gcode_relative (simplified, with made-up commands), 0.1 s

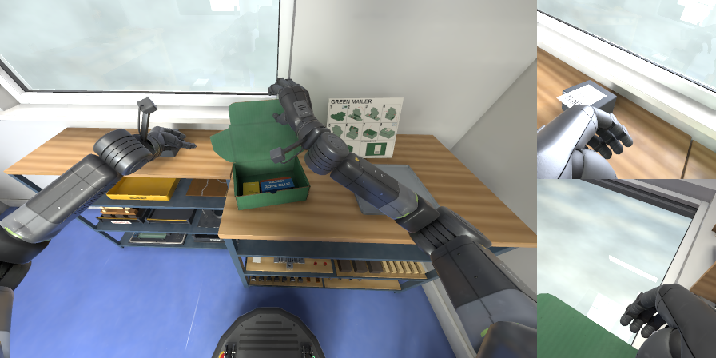R 619 -15 291, 83 39 -39, 36 16 92, 45, tips 15 17 124, 21 77 125, 4 77 125, -13 78 122, -28 80 109. L 599 263 180, 59 -51 -63, -67 -75 -2, 45, tips 15 -17 124, 21 -77 125, 4 -77 125, -13 -78 122, -27 -80 109. Base. Head 0 42. Camera 125 1 519, 68 0 -74, 0 -100 0

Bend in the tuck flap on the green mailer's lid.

T1 G91 G1 X0.4 Y-0.1 Z-0.2 A0.0 B0.0 C0.0 S45.8
T2 G91 G1 X0.0 Y0.0 Z0.0 A-0.1 B0.3 C0.2 S45.1
